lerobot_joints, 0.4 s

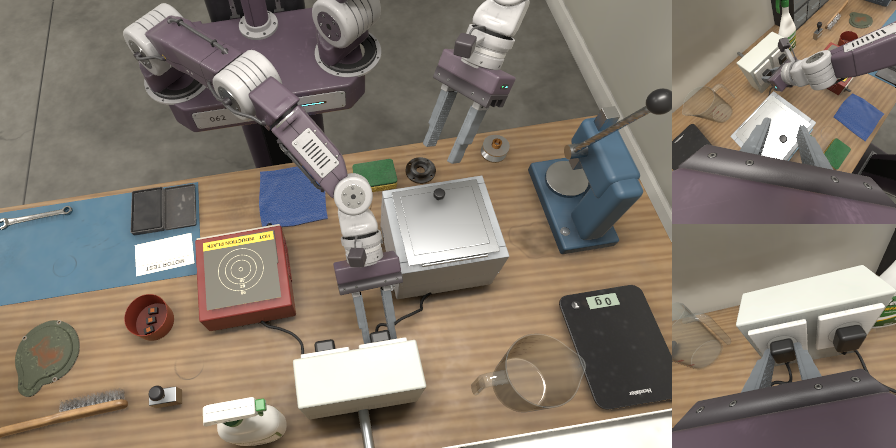R joints -38 69 50 116 -31 -95, 671 144 106, 78 4 -62, 4 -100 -1, 35. L joints 38 8 99 37 70 65, 431 293 312, 43 -38 -82, -85 -48 -23, 46. Torso joints 686. Camera 897 77 1016, -45 2 -89, 15 99 -5
{"right_j1.pos": -38.4, "right_j2.pos": 69.1, "right_j3.pos": 50.2, "right_j4.pos": 116.1, "right_j5.pos": -30.6, "right_j6.pos": -95.0, "right_grip.pos": 32, "left_j1.pos": 38.4, "left_j2.pos": 8.3, "left_j3.pos": 99.0, "left_j4.pos": 36.9, "left_j5.pos": 69.7, "left_j6.pos": 65.1, "left_grip.pos": 42, "t1.pos": 685.9}

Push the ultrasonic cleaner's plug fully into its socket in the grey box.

{"right_j1.pos": -38.1, "right_j2.pos": 69.2, "right_j3.pos": 49.9, "right_j4.pos": 117.4, "right_j5.pos": -30.0, "right_j6.pos": -96.4, "right_grip.pos": 46, "left_j1.pos": 38.2, "left_j2.pos": 8.6, "left_j3.pos": 98.8, "left_j4.pos": 36.8, "left_j5.pos": 69.7, "left_j6.pos": 65.3, "left_grip.pos": 42, "t1.pos": 685.8}
